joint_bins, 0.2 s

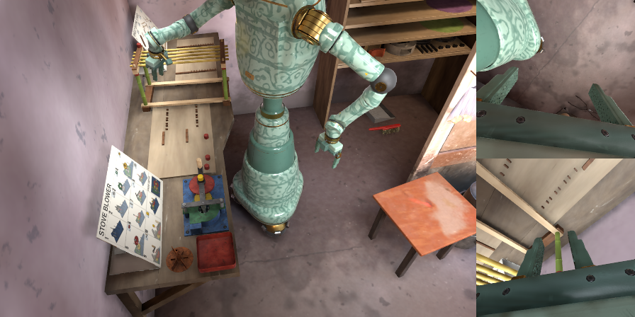R joints 28 45 -27 106 96 -141 148, 419 -362 1086, 6 -19 -98, 91 42 -3, 38. L joints -44 54 -38 98 6 -34 70, -22 360 797, 6 -4 -100, 8 100 -4, 110. Torso joints 536. Base. Camera 952 1034 2020, -39 -56 -73, -79 61 -4

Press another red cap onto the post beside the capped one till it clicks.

137 110 104 128 118 123 144 88 128 128 128 128 128 128 128 255 128 128 128 128
